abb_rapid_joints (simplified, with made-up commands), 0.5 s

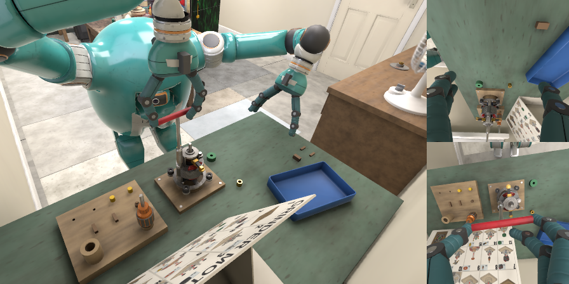R joints 151 58 -81 90 120 -104 -24, 482 -92 252, 3 -2 -100, -3 100 -2, 73, tips 0 -48 145, 12 58 146, -12 25 144. L joints 92 91 -36 113 -62 85 57, 470 225 131, 5 -42 -91, 99 11 0, 126, tips 0 75 145, 12 -74 147, -12 -74 147. Torso joints 317. Base. Camera 854 -263 526, -62 45 -65, 54 84 7
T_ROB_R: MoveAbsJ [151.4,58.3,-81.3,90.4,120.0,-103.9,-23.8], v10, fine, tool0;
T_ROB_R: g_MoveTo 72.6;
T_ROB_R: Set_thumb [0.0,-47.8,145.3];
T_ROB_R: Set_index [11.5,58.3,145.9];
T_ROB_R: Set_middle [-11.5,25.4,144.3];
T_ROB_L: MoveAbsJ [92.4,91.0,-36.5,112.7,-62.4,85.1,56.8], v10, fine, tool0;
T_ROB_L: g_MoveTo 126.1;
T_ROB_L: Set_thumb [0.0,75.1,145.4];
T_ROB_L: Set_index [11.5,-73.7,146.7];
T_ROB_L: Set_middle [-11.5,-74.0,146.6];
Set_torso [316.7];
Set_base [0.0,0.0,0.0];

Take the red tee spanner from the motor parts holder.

T_ROB_R: MoveAbsJ [151.2,58.5,-81.3,91.0,119.9,-103.7,-23.1], v10, fine, tool0;
T_ROB_R: g_MoveTo 57.8;
T_ROB_R: Set_thumb [0.0,-25.8,143.3];
T_ROB_R: Set_index [11.5,22.4,143.9];
T_ROB_R: Set_middle [-11.5,25.5,144.3];
T_ROB_L: Set_index [11.5,-74.0,146.6];
Set_base [0.1,0.0,0.0];
